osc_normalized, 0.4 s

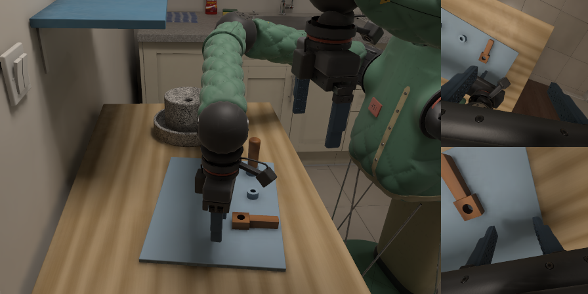R 742 352 65, 0 0 -100, 38 93 0, 56. L 609 414 303, 0 0 -100, 0 100 0, 110. Camera 898 923 571, -23 -84 -49, -97 24 3

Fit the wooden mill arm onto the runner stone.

[-0.198, -0.162, 0.003, 0.002, -0.011, 0.149, -0.02, -0.002, -0.001, 0.002, 0.000, 0.000, 0.001, -1.00]
